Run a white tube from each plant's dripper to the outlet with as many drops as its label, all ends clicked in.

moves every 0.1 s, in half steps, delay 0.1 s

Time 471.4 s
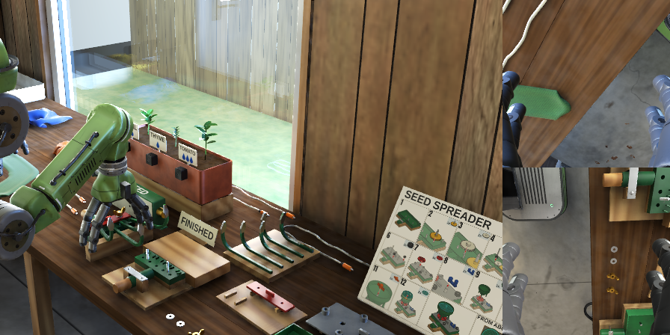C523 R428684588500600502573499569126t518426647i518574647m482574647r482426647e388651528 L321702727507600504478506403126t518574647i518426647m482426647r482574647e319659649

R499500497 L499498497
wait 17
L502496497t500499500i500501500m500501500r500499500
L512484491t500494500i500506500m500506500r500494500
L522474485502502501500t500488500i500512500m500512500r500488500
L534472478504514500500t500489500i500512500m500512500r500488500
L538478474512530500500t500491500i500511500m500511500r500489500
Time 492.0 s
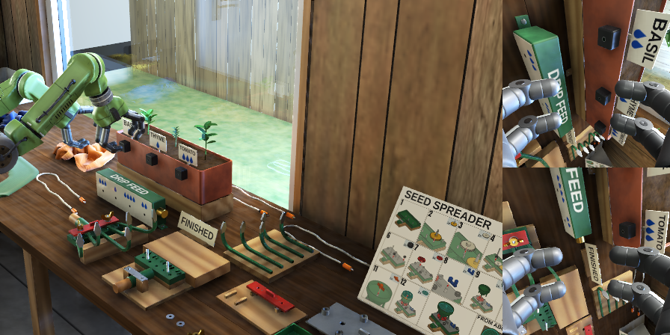C523 R415676701533591526574458552040t518472631i518528631m482528631r482472630e343661645 L381690751566571526555431548048t518532631i518468631m482468630r482532630e272673709

hold
R496502502 L496502502
R498514499e500514500 L498514499e500514500
R498528496e500530500 L499530497e500530500
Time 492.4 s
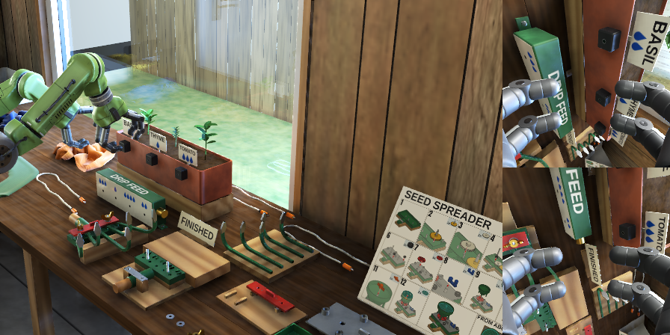C523 R415677701533591526574458552040t518472631i518528631m482528631r482472630e343661645 L381691752566571526555431548048t518532631i518468631m482468630r482532630e272673709

R498544496e500544500 L499544497e500542500
R498550499e500548500 L498548499e500546500
R500552500e500548500 L498550499e498548499
R498548499e500546500 L498546499e500546500
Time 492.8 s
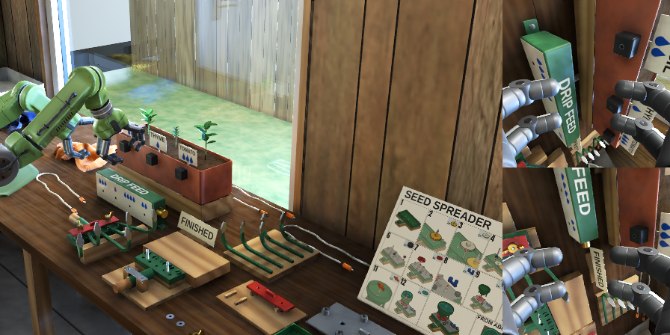C523 R415685701533591526574458552040t518472631i518528631m482528631r482472630e343669645 L381699751566571526555431548048t518532631i518468631m482468630r482532630e272681708

R498542499e500544500 L497542498e500544500
R497538498e502542501 L497538498e502544501
R498540499e502544501 L498542499e502544501
R498538499e503542502 L498538499e503542502
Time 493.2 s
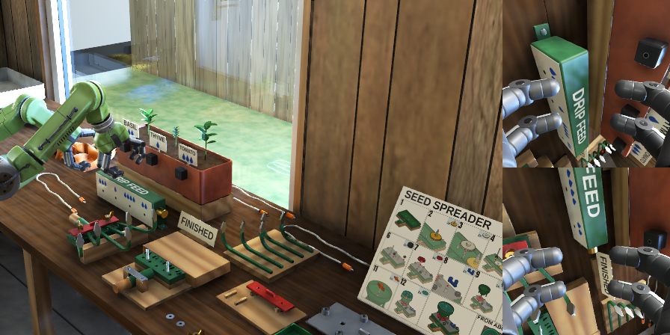C523 R415696701533591526574458552040t518472631i518528631m482528631r482472630e343679644 L381710751566571526555431548048t518532631i518468631m482468630r482532630e272690708

R498526499e505534503 L498526499e503536502
Le503520502
hold
hold
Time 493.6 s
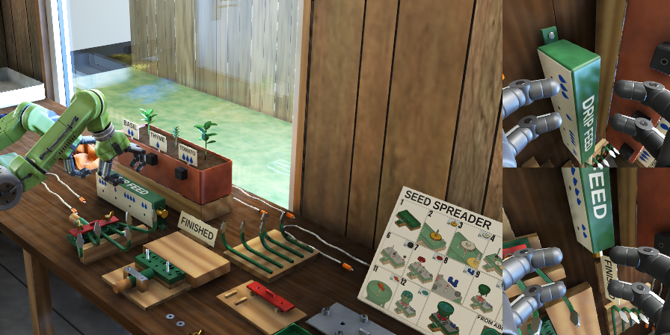C523 R415701701533591526574458552040t518472631i518528631m482528631r482472630e343686645 L381715751566571526555431548048t518532631i518468631m482468630r482532630e272697709

hold
hold
R496506511 L493500500497500505500t500497500i500503500m500503500r500497500
R494512522500498500500 L487500499496500511500t500495500i500505500m500505500r500495500
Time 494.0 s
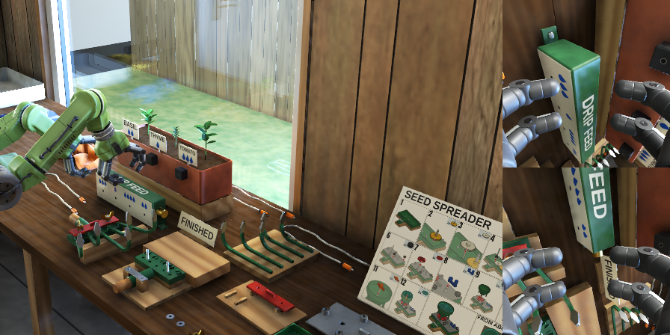C523 R415701701533591526574458552040t518472631i518528631m482528631r482472630e343686645 L381715751566571526555431548048t518532631i518468631m482468630r482532630e272697709

R494512518 L480498498494500518500i500505500
R498506508 L477500496491500523500t500495500i500505500m500505500r500495500
R497502501 L473502496490498529500t500495499i500505500m500505500r500495500
L469508494490498533500
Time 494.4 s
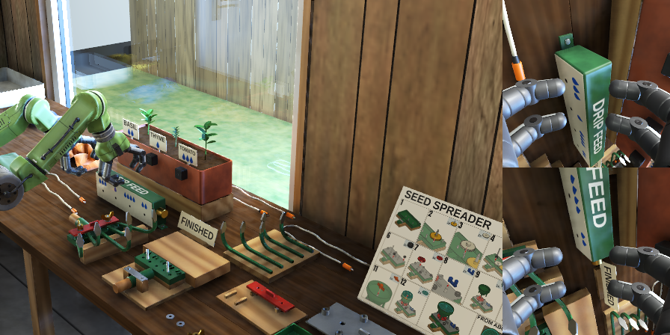C523 R415703704533591526574458553040t518472631i518528631m482528631r482472630e344686646 L376715751555581522564443551036t518526631i518474631m482474630r482526630e275695710

L472514493487498534500t500496498i500509497m500509497r500491497
L477518496487500534500t500501500i500501500m500501500r500499500
L482524499487500534500t500499499i500505498m500505498r500495498
L487528499487498534500t500501501i500497501m500497502r500503502
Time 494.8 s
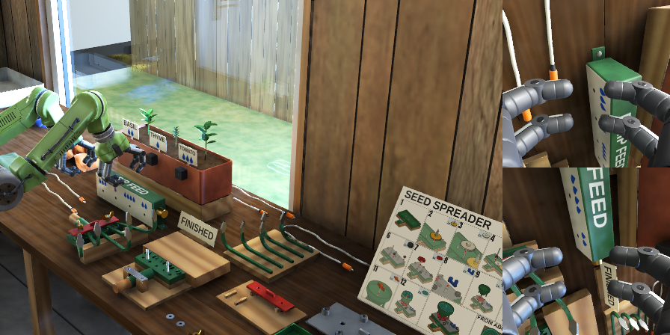C523 R414703704533591526574458553040t518472631i518528631m482528631r482472630e344687646 L370719750533593515575464556027t518523630i518480630m482480629r482521629e282690713

L489528498489498531500i500497501
L495526497491500527500
L497526498494500518500
L497526498497500510500
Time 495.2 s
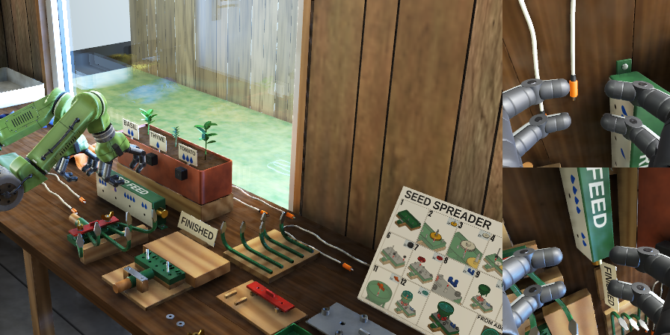C523 R414703704533591526574458553040t518472631i518528631m482528631r482472630e343687646 L368725749512599508580485558030t518523630i518477630m482478631r482523631e291685716

L496516500
hold
hold
hold
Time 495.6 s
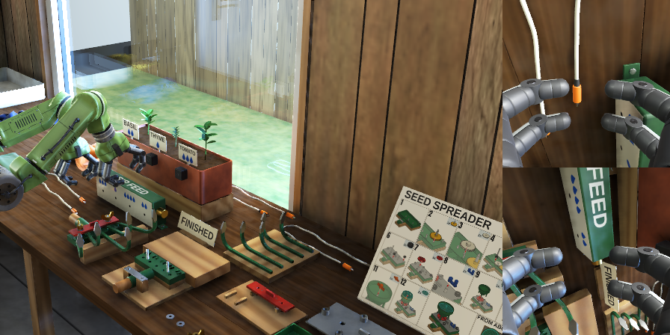C523 R414703704533591526574458553040t518472631i518528631m482528631r482472630e343687646 L368728749510599507580488558030t518523630i518477630m482477631r482523631e292685717

L494512499t500496500i500503500m500503500r500497500
L488526497t500496499i500504498m500504498r500496498
L482540499t500490496i500514494m500514493r500486493
L480548498500498500500t500500499i500502499m500502499r500498499
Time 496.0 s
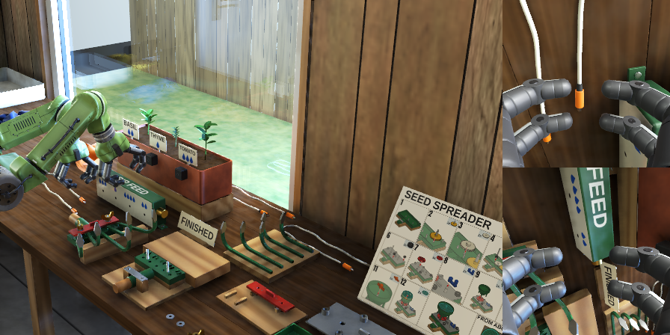C523 R414703704532591526574458553040t518472631i518528631m482528631r482472630e343687646 L367732749510599507580488558024t518520630i518480630m482480630r482520630e291686716

L487546499t500494497i500510496m500510496r500490496
L494534499t500503503i500495504m500495504r500505504
L497518501
hold
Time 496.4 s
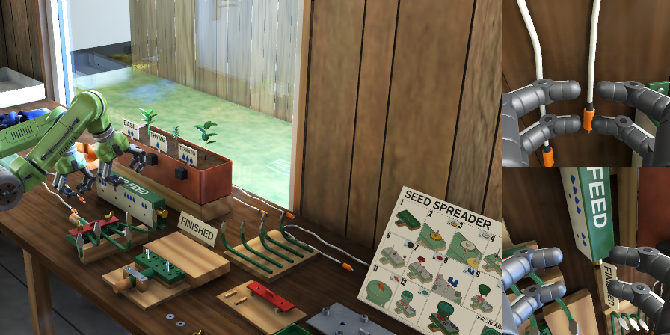C523 R414703704533591526574458553040t518472631i518528631m482528631r482472630e343687646 L365740749510599507580488559015t518517629i518485628m482486628r482514628e288690715

Li500497501
hold
Lm500499500
L499502497
L500504496
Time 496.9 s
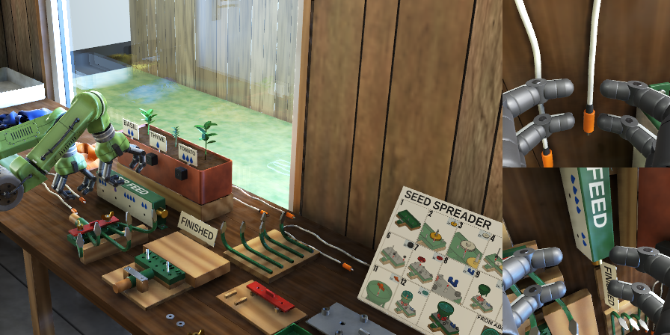C523 R414703704533591526574458553040t518472631i518528631m482528631r482472630e343687646 L365741749510599507580488559022t518519631i518481631m482481631r482519631e288690715

L500506496
L502506497
L502506497
L500506496
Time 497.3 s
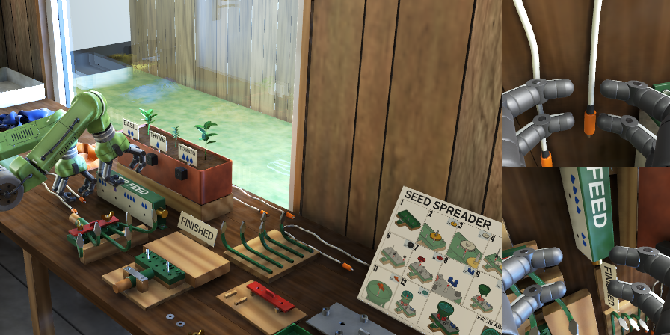C523 R414703704533591526574458553040t518472631i518528631m482528631r482472630e343687646 L365742749510599507580488559022t518519631i518481631m482481631r482519631e288690715

L500506496
L500506496
L500506496
L500506496
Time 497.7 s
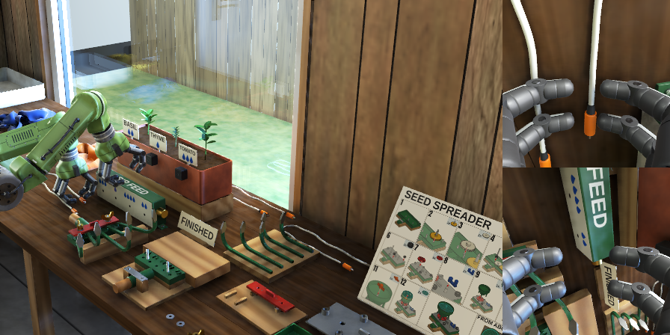C523 R414703704533591526574458553040t518472631i518528631m482528631r482472630e343687646 L366744748510599507580488559022t518519631i518481631m482481631r482519631e288691715

L498498499
hold
hold
hold
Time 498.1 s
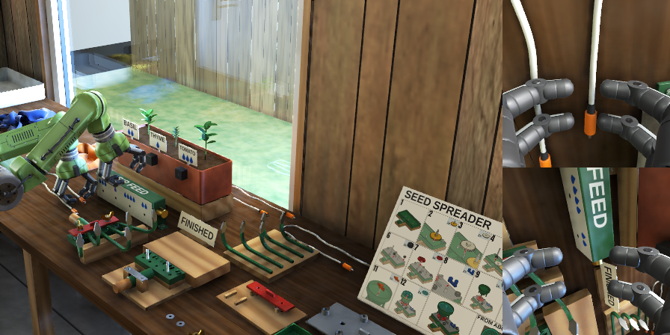C523 R414703704533591526574458553040t518472631i518528631m482528631r482472630e343687646 L366744748510599507580488559022t518519631i518481630m482481630r482519631e288691715

hold
hold
hold
Lt500498500i500501500m500501500r500499500
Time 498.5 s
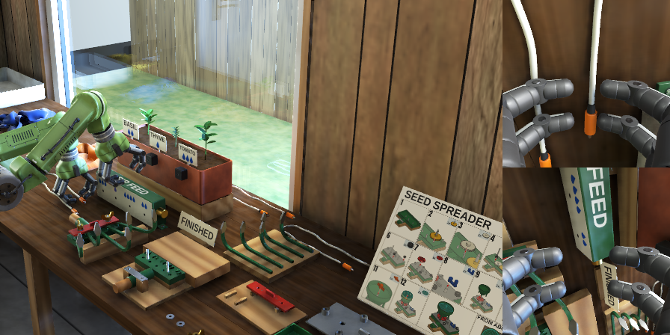C523 R414703704533591526574458553040t518472631i518528631m482528631r482472630e343687646 L366744748510599507580488559022t518519631i518481630m482481630r482519631e288691715

Lt500494500i500505500m500505500r500495500
hold
Li500505500m500505500r500495500
L498500499t500497500i500505500m500505500r500501500
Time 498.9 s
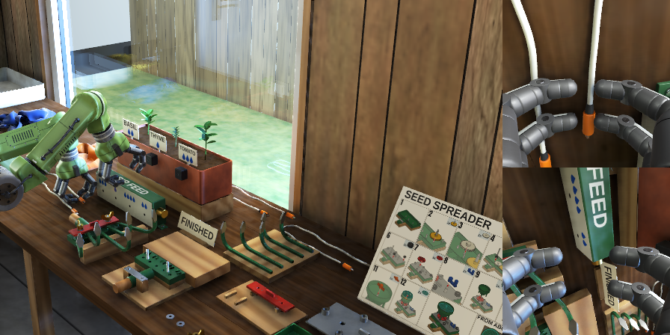C523 R414703704533591526574458553040t518472631i518528631m482528631r482472630e343687646 L366744748510599507580488559013t518514631i518485630m482485630r482515631e288691715

Lt500497500i500505500m500505500
Lt500497500i500505500m500505500
Lt500496500i500505500m500505500
Lt500496500i500505500m500505500
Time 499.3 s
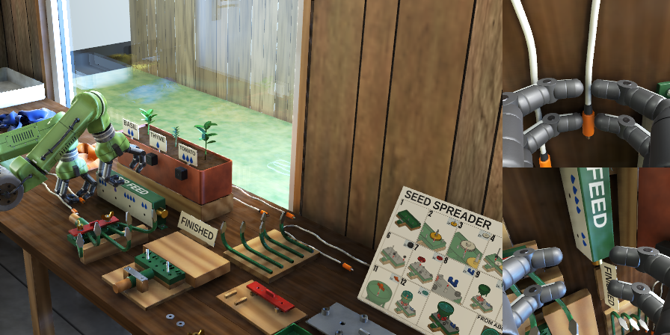C523 R414703704533591526574458553040t518472631i518528631m482528631r482472630e343687646 L366744748510599507580488559005t518511631i518490631m482490631r482516631e288691715

Lt500496500i500505500m500502500
Lt500495499i500506500m500499500
Lt500495499i500506499
Lt500497497i500505497m500504498r500496498
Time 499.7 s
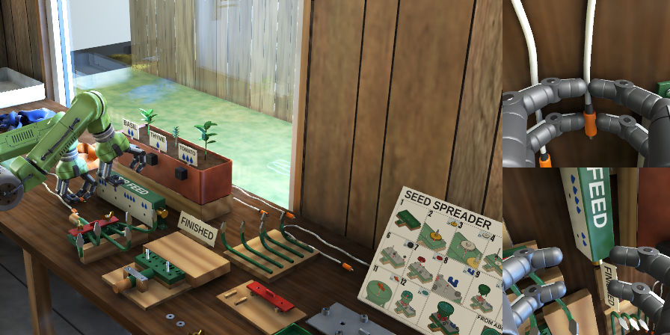C523 R414703704533591526574458553040t518472631i518528631m482528631r482472630e343687646 L366744748510599507580488559001t518509633i518492632m482491631r482517631e288691715

Lt500488490i500519486m500519488r500482490
Lt500480482i500529473m500529476r500471479
Lt500476478i500533466m500533469r500467473
Li500532467
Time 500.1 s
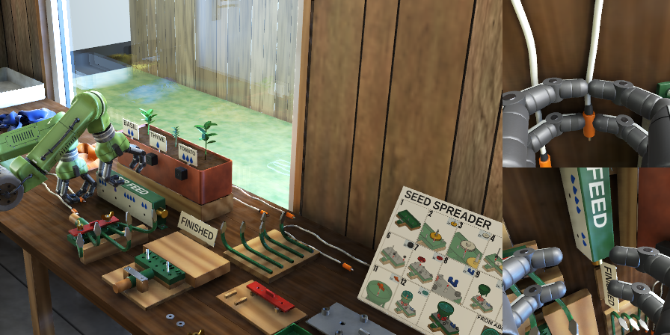C523 R414703704533591526574458553040t518472631i518528631m482528631r482472630e343687646 L366744748510599507580488559000t518508631i518494631m482492630r482514629e288691715

Li500532468r500469474
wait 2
L497488501
L497474501
L494456503r500469475
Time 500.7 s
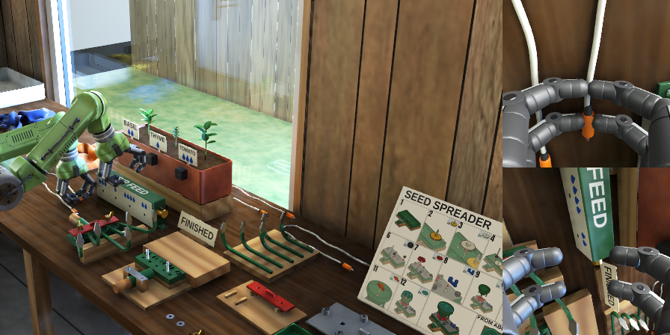C523 R414703704533591526574458553040t518472631i518528631m482528631r482472630e343687646 L366743748510599507580488559000t518508631i518494631m482492630r482513629e288691715

L486440508
L469424521
R496498500 L453416533
R483498506497498501500 L440418544
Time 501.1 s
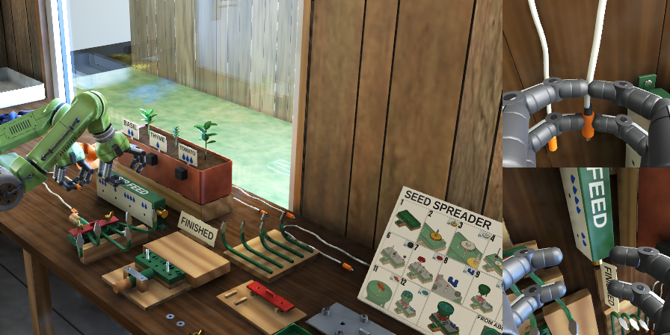C523 R415703704532591526574458553040t518472631i518528631m482528631r482472630e343687646 L363731750510599507580487559000t518508631i518494631m482492630r482513629e287687716

R468498516495498504500 L430428552
R448498525493496508500 L419446559
R431498534489496510500 L415462562
R417498539487494511500 L420480558t501477480
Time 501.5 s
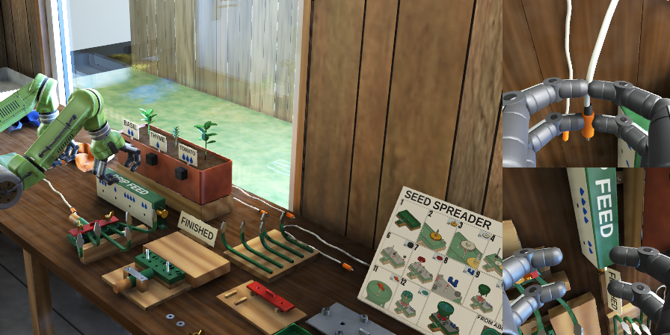C523 R408703707529592524574462555040t518472631i518528631m482528631r482472630e342686647 L349716761511599507580487559000t518508631i518494631m482492631r482513629e281682718

R410498543486492513500 L431494550
R408502543486492515500 L450500534
R408506543486494515500 L470500520
R410518543486494515500 L486498508
